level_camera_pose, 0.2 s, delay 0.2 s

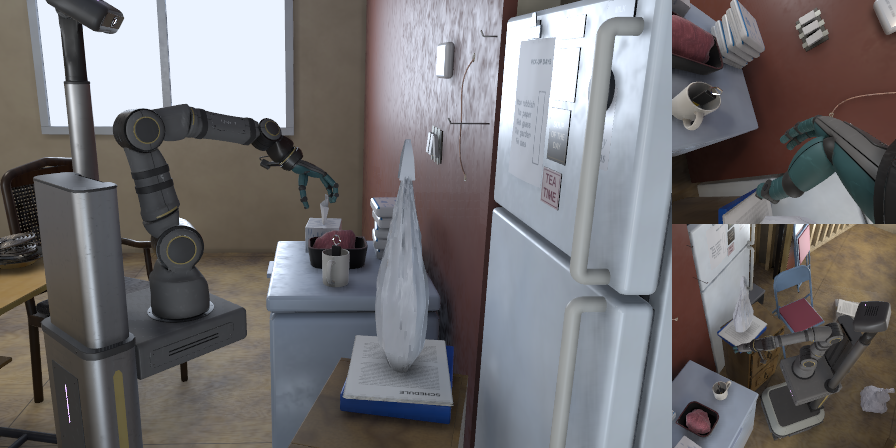R -40 332 1487, 23 95 -21, 88 -11 45, 60, tips 12 3 105, 18 75 105, 3 76 105. Camera 1465, 0 25 97, 100 -1 0
R490583622523595479588489545060t500500500i500500500m500500500

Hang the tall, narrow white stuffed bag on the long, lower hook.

R491573605509599507596489527060
